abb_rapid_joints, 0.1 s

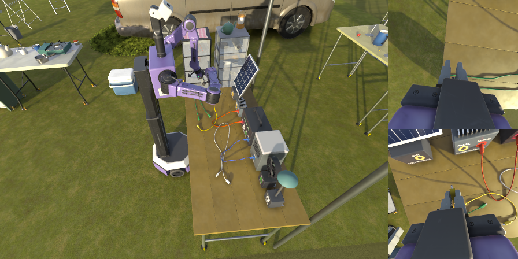R joints 83 30 82 114 -91 -100 123, 468 -46 158, 37 -4 -93, -8 -100 1, 12. L joints 139 -10 5 140 -13 28 2, 380 204 102, 38 -5 -93, -12 -99 0, 17. Torso joints 820. Base. Camera 116 -1278 1154, 6 66 -75, 99 -15 -4
T_ROB_R: MoveAbsJ [83.5,30.0,82.3,113.9,-90.8,-100.1,123.0], vmax, fine, tool0;
T_ROB_R: g_MoveTo 11.7;
T_ROB_L: MoveAbsJ [138.6,-9.9,5.2,139.9,-12.6,28.3,2.2], vmax, fine, tool0;
T_ROB_L: g_MoveTo 16.5;
Set_torso [820.1];
Set_base [0.0,0.0,0.0];

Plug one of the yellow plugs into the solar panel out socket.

T_ROB_R: MoveAbsJ [78.4,18.8,81.9,97.4,-96.7,-94.2,117.3], vmax, fine, tool0;
T_ROB_R: g_MoveTo 0.0;
T_ROB_L: MoveAbsJ [138.2,-9.9,5.2,139.8,-12.7,28.5,2.1], vmax, fine, tool0;
Set_torso [821.4];
